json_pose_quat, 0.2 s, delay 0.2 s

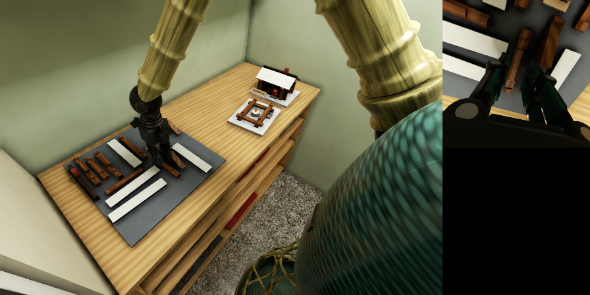R 700 -58 87, 0 1 -100, -14 -99 -1, 30. Base. Camera 285 261 639, 33 -61 -73, -87 -50 3
{"arm": {"position": [0.700, -0.058, 0.087], "rotation": [0.003, -0.998, 0.069, 0.001], "gripper": 0.030}, "base": [0.000, 0.000, 0.000]}

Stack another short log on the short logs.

{"arm": {"position": [0.701, -0.058, 0.071], "rotation": [-0.003, -0.997, 0.073, -0.001], "gripper": 0.024}}
